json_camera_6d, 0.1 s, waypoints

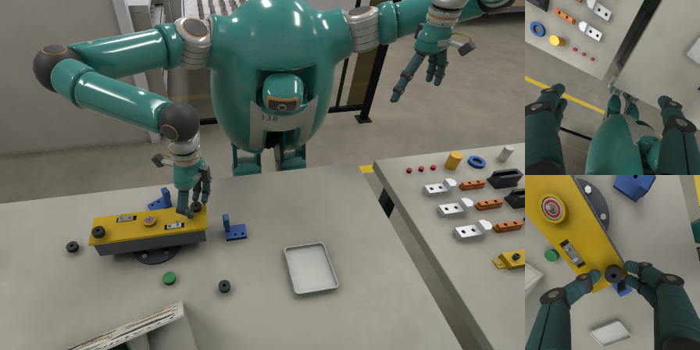R -157 69 771, -2 71 71, 29 -67 68, 33, tips 0 -25 146, 12 24 146, -12 24 147. L 362 -208 782, -2 72 70, -81 40 -43, 126, tips 0 75 145, 12 -74 147, -12 -74 147. Base. Camera 1548, 2 -71 -70
{"right": {"position": [-0.157, 0.069, 0.771], "rotation": [-0.956, -0.224, 0.192, 0.294, -0.671, 0.681], "gripper": 0.033, "thumb": [0.000, -0.025, 0.146], "index": [0.012, 0.024, 0.146], "middle": [-0.012, 0.024, 0.147]}, "left": {"position": [0.362, -0.208, 0.782], "rotation": [0.587, 0.571, -0.574, -0.810, 0.397, -0.432], "gripper": 0.126, "thumb": [0.000, 0.075, 0.145], "index": [0.012, -0.074, 0.147], "middle": [-0.012, -0.074, 0.147]}, "base": [0.000, 0.000, 0.000]}

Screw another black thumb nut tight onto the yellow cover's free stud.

{"right": {"position": [-0.156, 0.069, 0.771], "rotation": [-0.982, 0.113, -0.148, -0.185, -0.695, 0.695], "gripper": 0.033, "thumb": [0.000, -0.026, 0.146], "index": [0.012, 0.025, 0.146], "middle": [-0.012, 0.025, 0.147]}, "left": {"position": [0.362, -0.208, 0.782], "rotation": [0.587, 0.571, -0.574, -0.810, 0.397, -0.432], "gripper": 0.126, "thumb": [0.000, 0.075, 0.145], "index": [0.012, -0.074, 0.147], "middle": [-0.012, -0.074, 0.147]}, "base": [0.000, 0.000, 0.000]}
